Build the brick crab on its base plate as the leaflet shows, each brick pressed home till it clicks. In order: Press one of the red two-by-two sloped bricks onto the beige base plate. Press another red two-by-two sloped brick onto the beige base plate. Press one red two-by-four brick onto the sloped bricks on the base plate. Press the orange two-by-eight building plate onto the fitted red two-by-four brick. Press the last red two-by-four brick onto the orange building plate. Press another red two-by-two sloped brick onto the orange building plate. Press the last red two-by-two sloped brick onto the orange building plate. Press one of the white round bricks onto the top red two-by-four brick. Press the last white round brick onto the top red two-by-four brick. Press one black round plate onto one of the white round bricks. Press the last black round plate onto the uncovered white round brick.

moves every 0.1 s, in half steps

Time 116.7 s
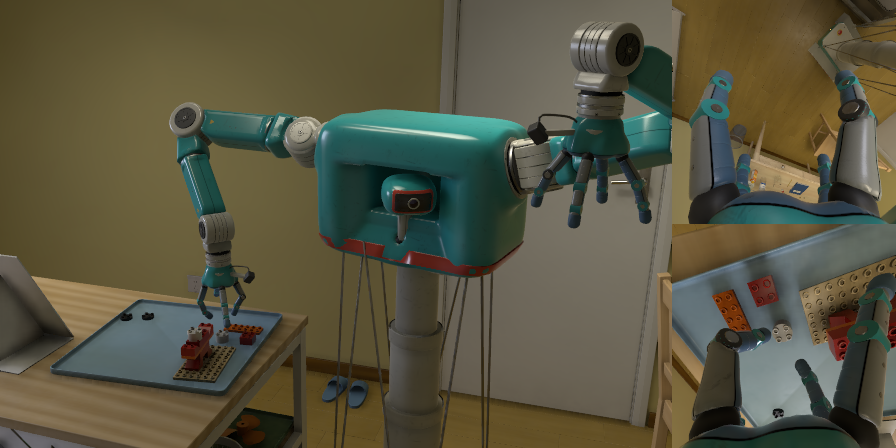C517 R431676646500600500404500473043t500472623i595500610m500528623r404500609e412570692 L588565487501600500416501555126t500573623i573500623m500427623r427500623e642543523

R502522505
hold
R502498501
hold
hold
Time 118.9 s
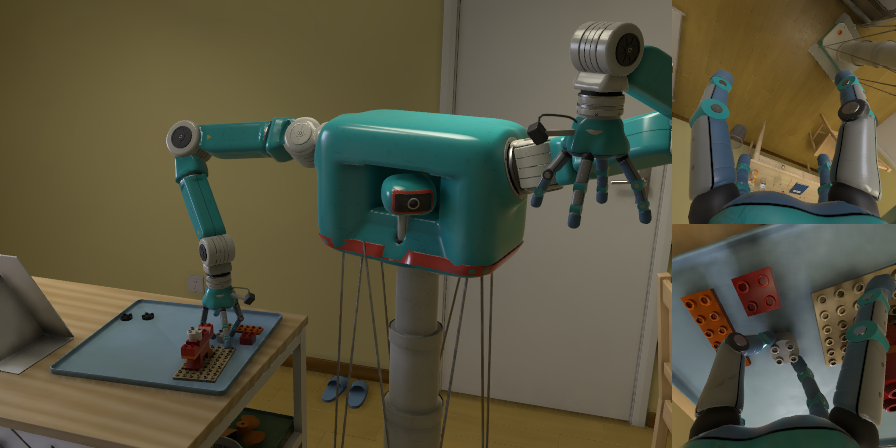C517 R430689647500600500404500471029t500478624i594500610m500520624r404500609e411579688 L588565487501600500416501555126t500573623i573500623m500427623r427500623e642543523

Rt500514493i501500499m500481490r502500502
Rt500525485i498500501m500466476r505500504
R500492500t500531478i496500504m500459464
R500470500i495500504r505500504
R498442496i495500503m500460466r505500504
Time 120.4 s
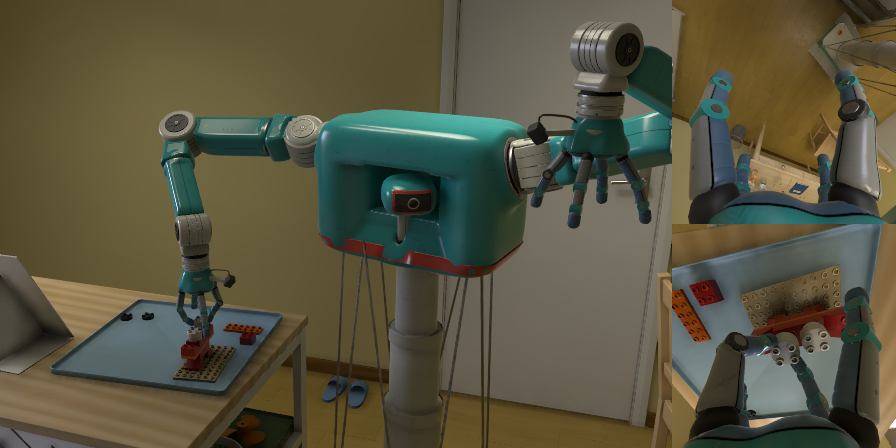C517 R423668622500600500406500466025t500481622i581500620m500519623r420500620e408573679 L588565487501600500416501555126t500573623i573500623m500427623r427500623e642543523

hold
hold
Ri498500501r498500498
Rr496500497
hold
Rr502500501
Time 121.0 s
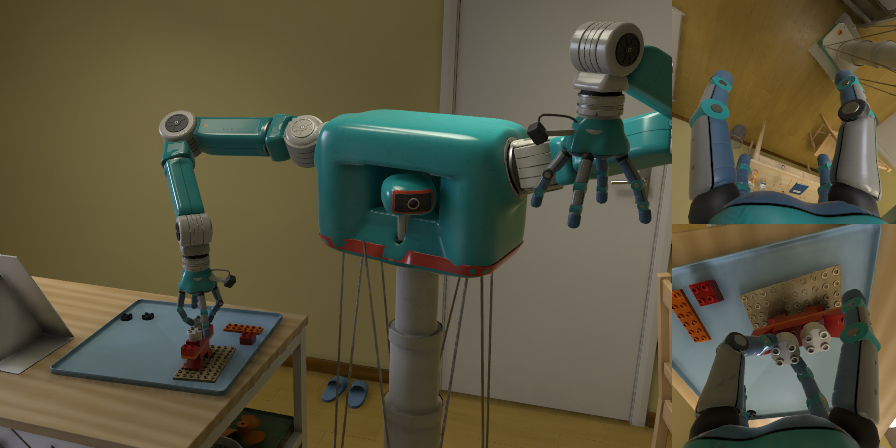C517 R423668622500600500406500466025t500481622i579500621m500519623r417500619e408573679 L588565487501600500416501555126t500573623i573500623m500427623r427500623e642543523

R500498500
R497502498500496500500
R496506495500494500500
hold
hold
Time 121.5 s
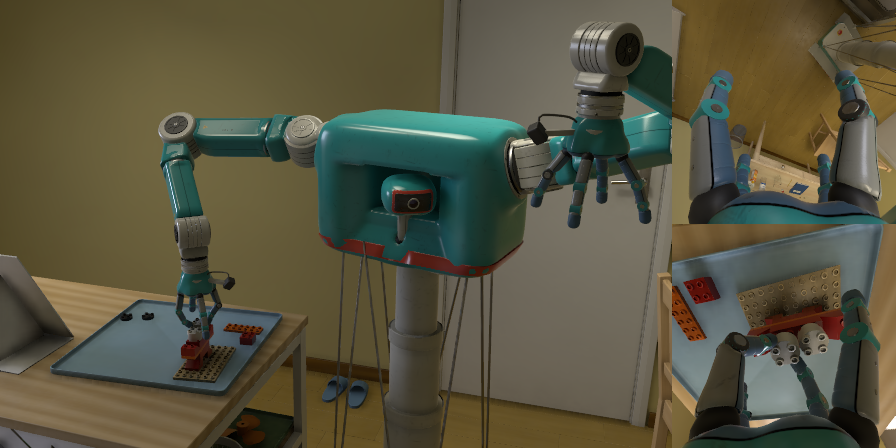C517 R422669621500600500407500464025t500481622i579500621m500519623r421500621e408574678 L588565487501600500416501555126t500573623i573500623m500427623r427500623e642543523

hold
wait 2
R500502500500498500500
R500506500499498502500
R501510503
R501512503
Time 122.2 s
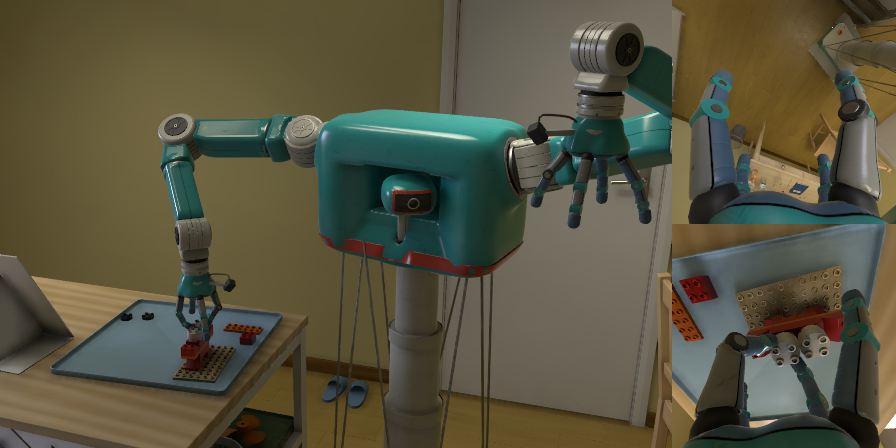C517 R422671621499600500407499463024t500481622i579500621m500519622r421500621e408575678 L588565487501600500416501555126t500573623i573500623m500427623r427500623e642543523

R501514503
R501514503
R501510503
R501510503
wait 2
R499498502t500515492m500476486
Rt500499500m500499500
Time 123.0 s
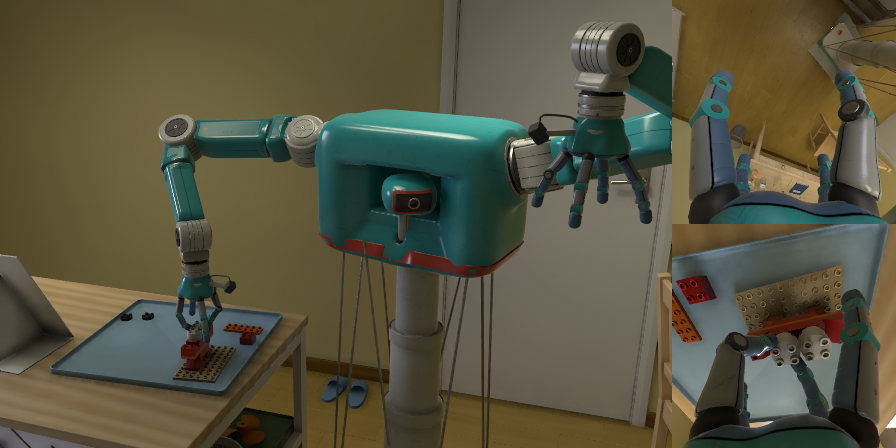C517 R422671621499600499407499463025t500481622i579500621m500519622r421500621e408575678 L589566487501600500416501555126t500573623i573500623m500427623r427500623e642543523

R501498503t500499500m500501500
R501496503t500498500m500503500
R501492503t500498500m500503500
R499482502t500495500i505500497m500506500r495500497
R498468503t500494500i510500494m500506500r490500494
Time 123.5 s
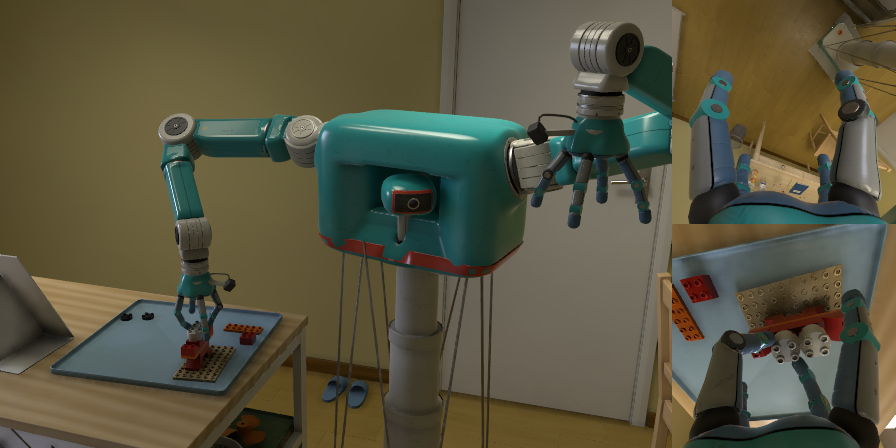C517 R422670622500600500407499463033t500477622i579500621m500523623r420500620e408574678 L588565487501600500416501555126t500573623i573500623m500427623r427500623e642543523

R494458506t500496500i514500491r487500491
R485460514t500498501r488500491
R478468522i508500494m500501500
R482488520i505500496r493500494
R491508511i504500497
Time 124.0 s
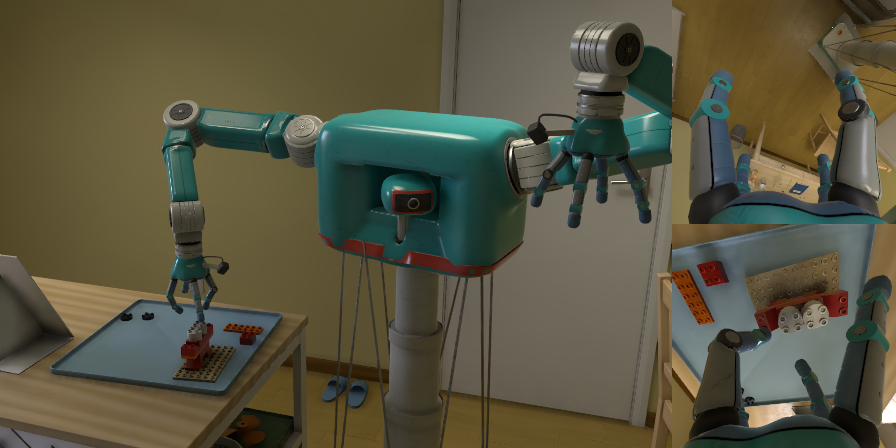C517 R418662625499600500407499463042t500472623i593500611m500528623r409500613e410567684 L588565487501600500416501555126t500573623i573500623m500427623r427500623e642543523

R497510505r494500495
Rr497500497
Ri502500498
hold
hold
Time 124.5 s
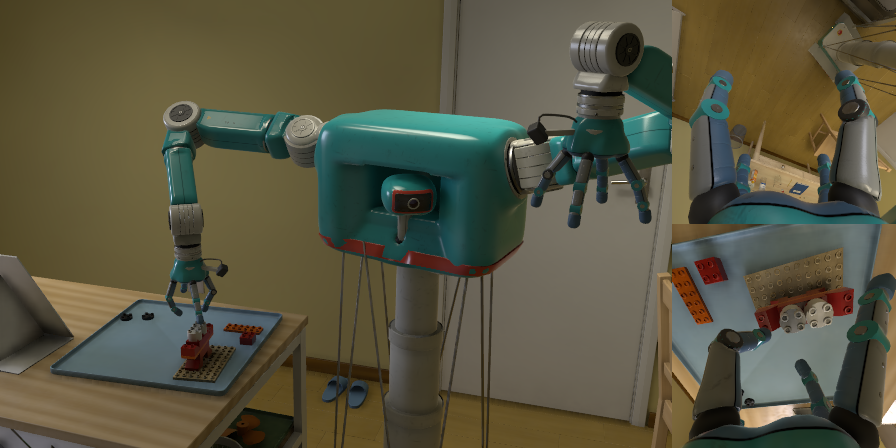C517 R417664626500600500407499463042t500472623i595500610m500528623r404500608e410568684 L588565487501600500416501555126t500573623i573500623m500427623r427500623e642543523

Rt500493502m500506502
Rt500479504m500521504
Rt500466502m500536502
Rt500462498m500539499
Rm500528496
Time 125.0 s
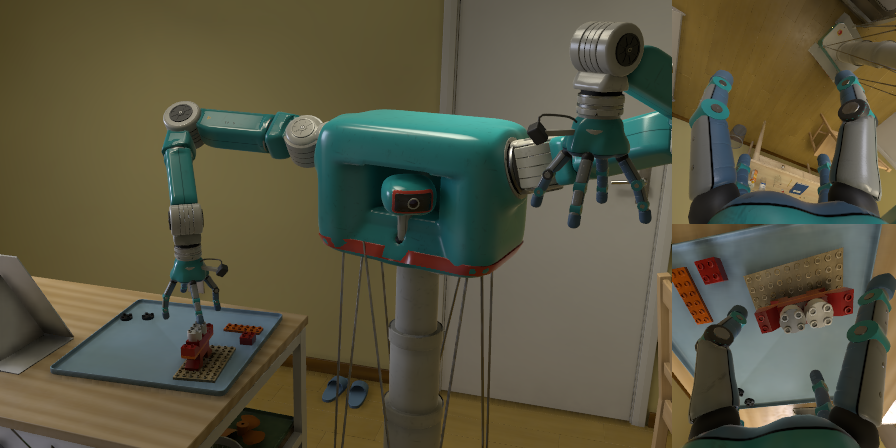C517 R417664626500600500407499463114t500436626i595500610m500563626r404500608e410568684 L588565487501600500416501555126t500573623i573500623m500427623r427500623e642543523

Rt500485496m500515496
hold
hold
R482504520500492500500t500505501m500496500
R460510539500484500500t500515500m500488500
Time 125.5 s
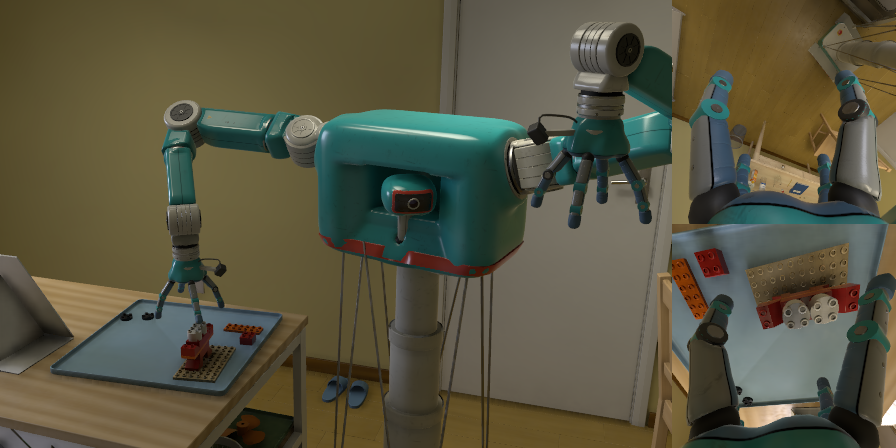C517 R415664629500600500409500459126t500429623i595500610m500570623r404500608e410568685 L588566487501600500416501555126t500573623i573500623m500427623r427500623e642543523

R442514557500478500500t500513500m500488500
R431516569500474500500t500510499m500489499
R426516573500472500500t500506500m500489500
R426518573500472500500t500505500m500489500
R426518573499470502500t500505500m500488500
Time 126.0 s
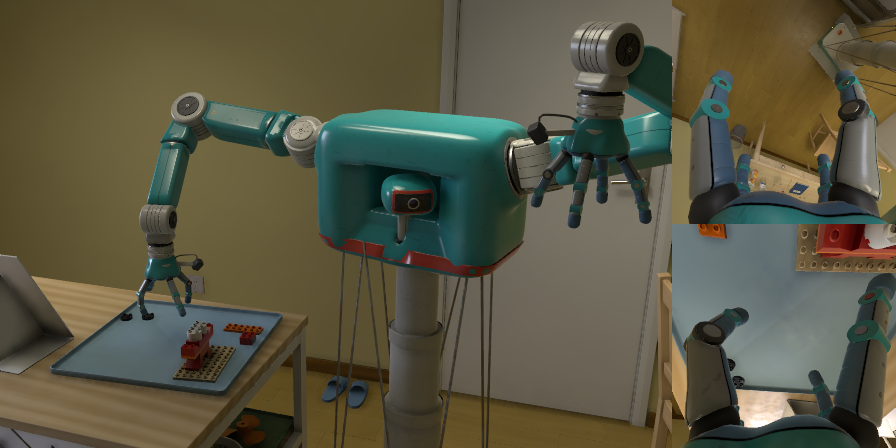C517 R396670647500600500422500438094t500445623i595500610m500552623r404500608e413564693 L588565487501600500416501555126t500573623i573500623m500427623r427500623e642543523

R425518575499470502500t500505500m500488499
R425518575500470500500t500507500m500488496
R426518573500470500500t500508500m500488492
R426520573502470501500t500508500m500487489
R427522572502470501500t500508498m500489491
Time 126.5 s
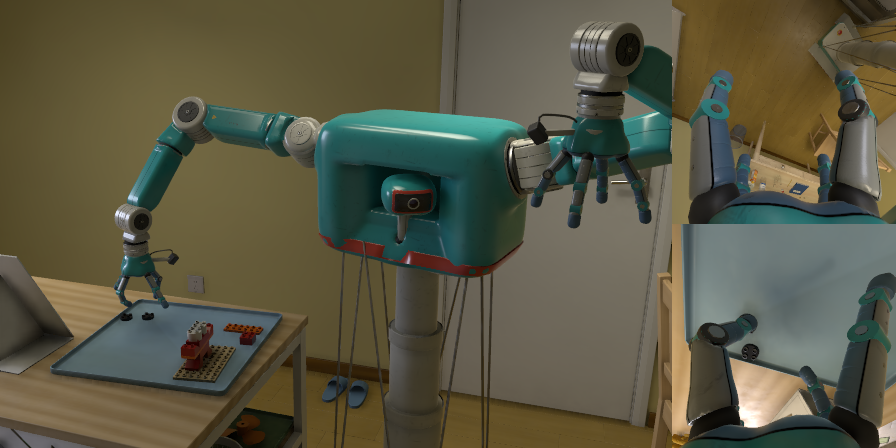C517 R376675667500600501441501419065t500455623i595500610m500533614r404500608e414566695 L588565487501600500416501555126t500573623i573500623m500427623r427500623e642543523

R432526567500472500500t500508495m500496495e494534490
R441530561499474502500t500510492i501500499m500496498e490544485
R458530543499482502500t500512490
R477528528500492500500t500511494m500496499
R489514512502496501500t500511498i499500500m500486494r503500503
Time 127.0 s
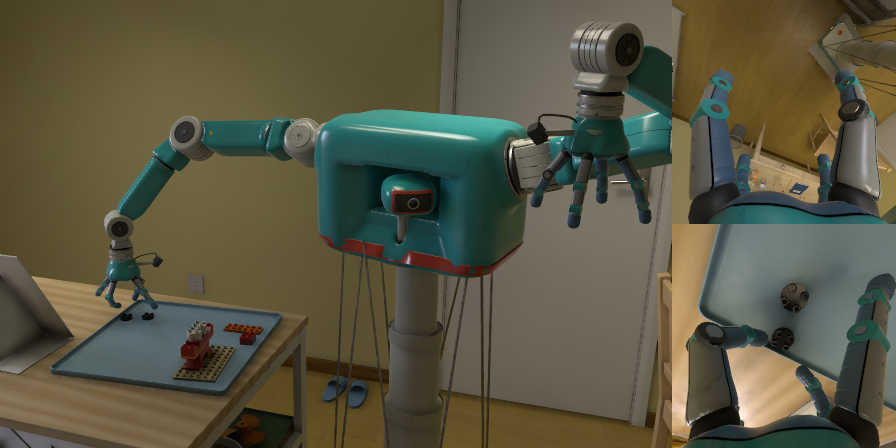C517 R364683679501600500455500411043t500471613i594500610m500527611r404500608e412577692 L588565487501600500416501555126t500573623i573500623m500427623r427500623e642543523

R498504503t500497501i502500498m500500501r500500501
Rt500498498m500503501
Rt500498497
Rt500502498i502500498r499500499
Rt500502499i502500498m500501500
hold
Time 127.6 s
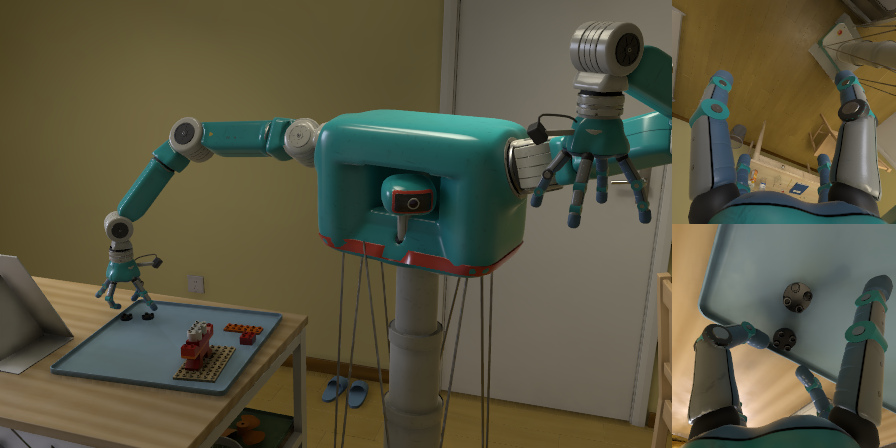C517 R364683679500600501456500410042t500472611i593500612m500528611r405500610e412578691 L588565487501600500416501555126t500573623i573500623m500427623r427500623e642543523

Ri502500498
R500502500500498500500
R497520501498484499500
R496540500498472499500i502500498
R497544501497476501500i504500496
R498536499499486502500
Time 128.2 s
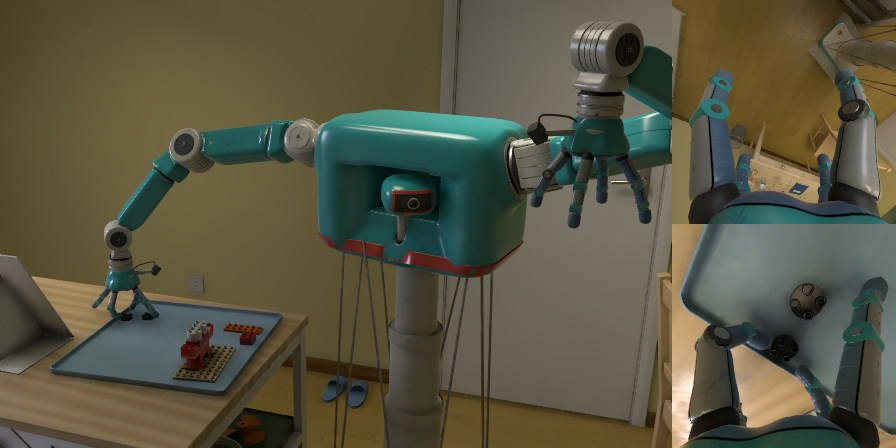C517 R363690679500600499469499405042t500472611i591500613m500528611r405500610e412586690 L588565487501600500416501555126t500573623i573500623m500427623r427500623e642543523

R500520500500494500500
R500504500500498500500
hold
hold
R502498501
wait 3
Rt500509500m500492500
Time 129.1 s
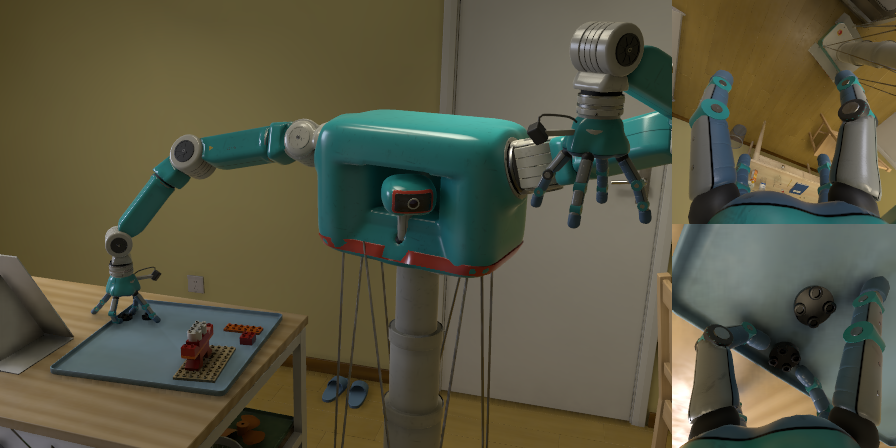C517 R363693679500600499472499404042t500472611i592500612m500528611r405500610e412588689 L588565487501600500416501555126t500573623i573500623m500427623r427500623e642543523

Rt500502500m500498500r499500499
Rt500505498i503500498m500494497r501500500
Rt500507496i501500500m500489494r503500502
Rt500510495i497500502m500485492r505500504
Rt500497502i503500497m500503503r496500496
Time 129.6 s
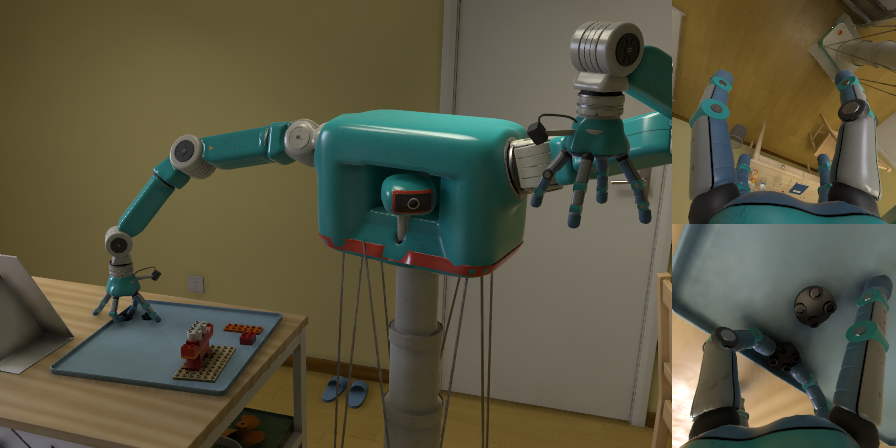C517 R363693679500600499472499404028t500479609i592500612m500520608r410500614e412588689 L588565487501600500416501555126t500573623i573500623m500427623r427500623e642543523

Rt500499500i503500497m500498500r494500495
Rt500500499i503500498m500497499r495500496
R500496500t500503499i501500499m500496499r498500498
R499490502
R507478495500502500500r501500500
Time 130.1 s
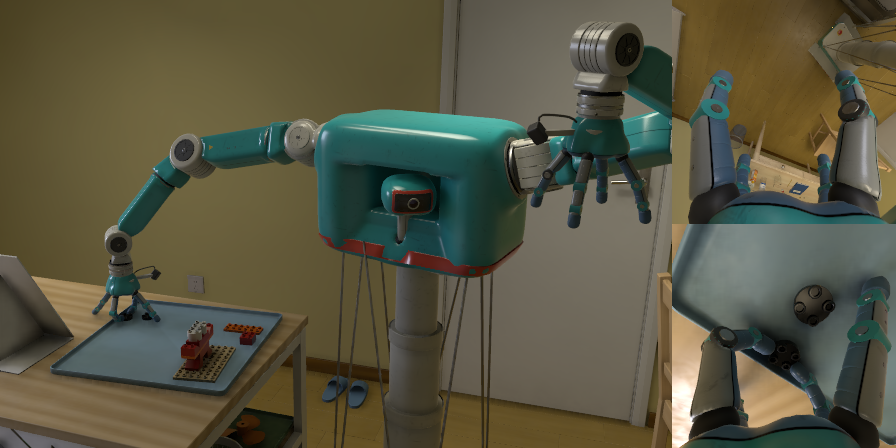C517 R363692679500600499472500404027t500479610i592500612m500519610r409500613e412588689 L588565487501600500416501555126t500573623i573500623m500427623r427500623e642543523

R519464483500508500500t500503499i498500501m500496498
R535454467500522500500t500504499i496500503m500494498r499500499
R554454450500542500500i495500504m500493497
R566456436500556500500t500505498i495500503m500492497r498500499
R571460432501560498500t500506497i496500503m500491495
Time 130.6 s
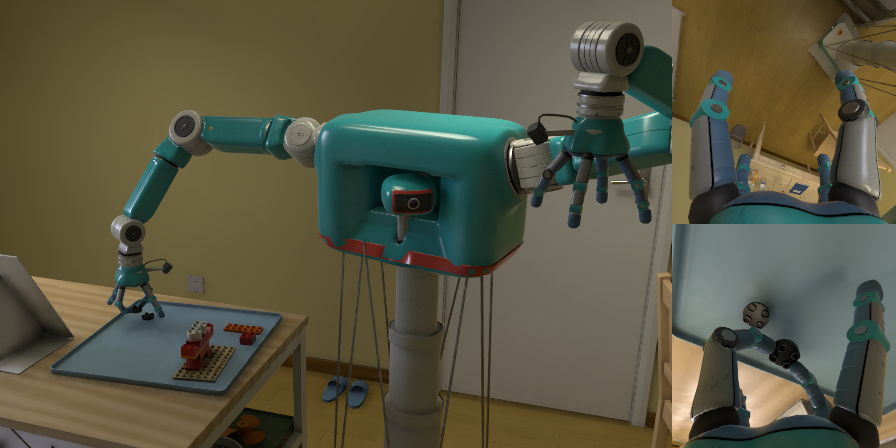C517 R374682668500600499446499416027t500479611i588500615m500519610r412500616e412572692 L588565487501600500416501555126t500573623i573500623m500427623r427500623e642543523

R572464430501562498500t500507496i497500502m500490495r499500499
R573466431501562498500t500508496i496500502m500489494
R573468431500562500500t500509495m500488493r502500501
R572468433500562500500i497500502m500487492r504500503
R573468431499562497500t500510494i496500502m500486491r505500504e496486486
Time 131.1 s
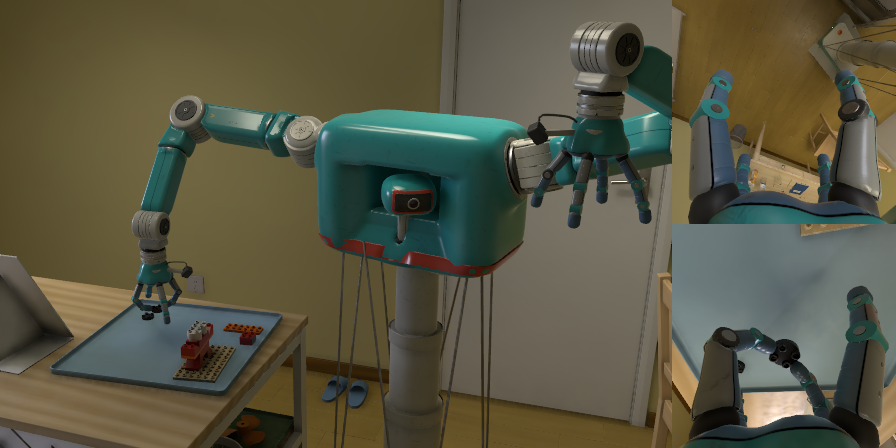C517 R393673649499600500409499458027t500480611i582500618m500519611r413500616e413565691 L588565487501600500416501555126t500573623i573500623m500427623r427500623e642543523

R573468431499562497500
R573468431501562498500t500511494i496500502m500484490r502500501
R573470431501562498500i496500502
R571476432500560500500
R569484435500556500500
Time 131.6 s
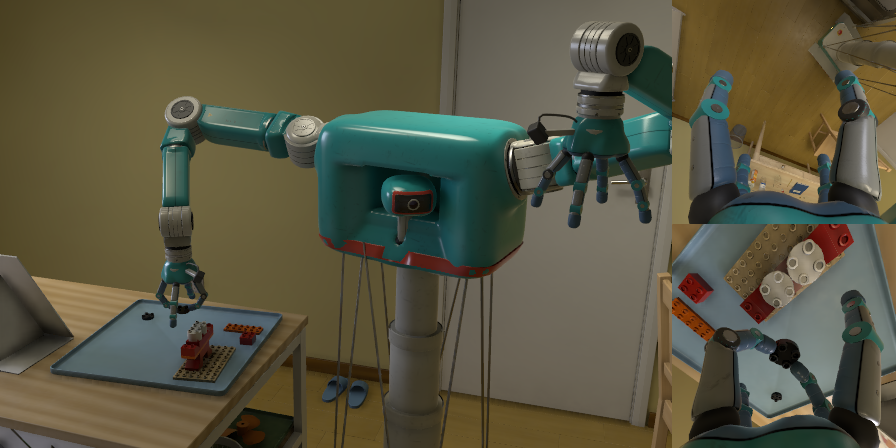C517 R413666630500600500401500513026t500480612i577500621m500519611r419500620e410566685 L588565487501600500416501555126t500573623i573500623m500427623r427500623e642543523

R557494447501544498500
R539508464501524498500
R520514481500508500500
R509508496
R502500501
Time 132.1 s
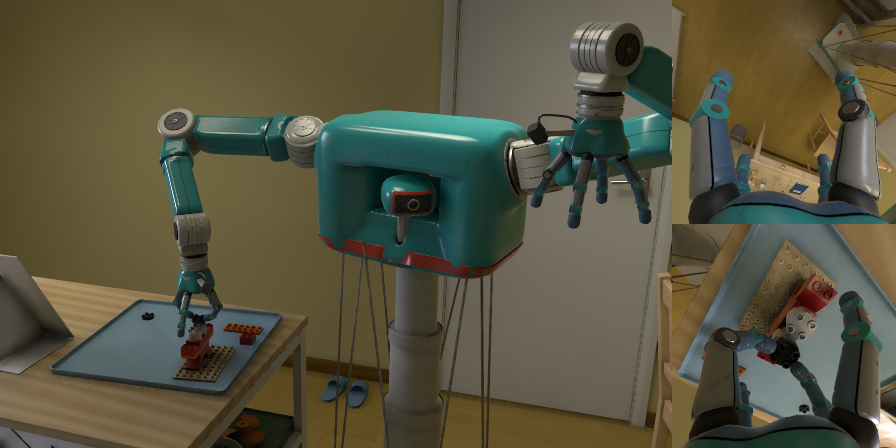C517 R422668621500600500406500534026t500480612i576500621m500519611r420500620e408572677 L588565487501600500416501555126t500573623i573500623m500427623r427500623e642543523

hold
hold
hold
R502498501500502500500
R501498503
R501500503
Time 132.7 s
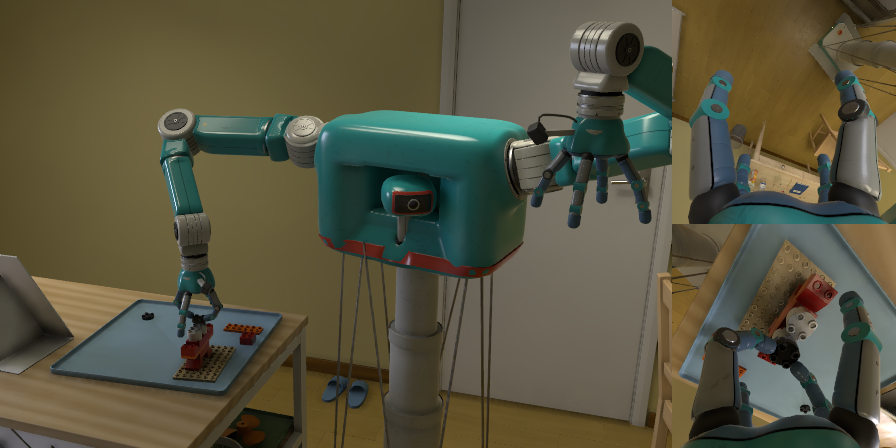C517 R422668621500600500406500534026t500480612i576500621m500519611r420500620e408572677 L588565487501600500416501555126t500573623i573500623m500427623r427500623e642543523

R500502504
hold
hold
R500498500
hold
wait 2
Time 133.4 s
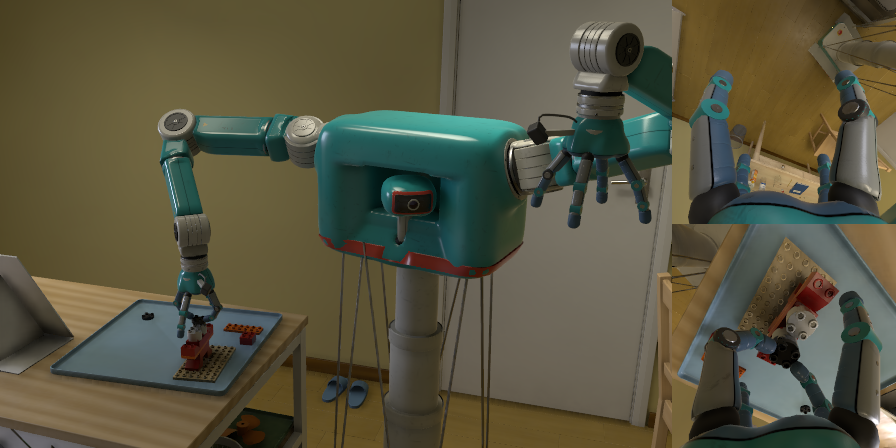C517 R422668622500600500406500534026t500480612i576500621m500519611r420500620e408572677 L588565487501600500416501555126t500573623i573500623m500427623r427500623e642543523

R502500501499500502500t500514490i499500500m500481487
R502506501t500514489m500480486
R502512501500498500500t500515489m500479486
R500512500
R500512500
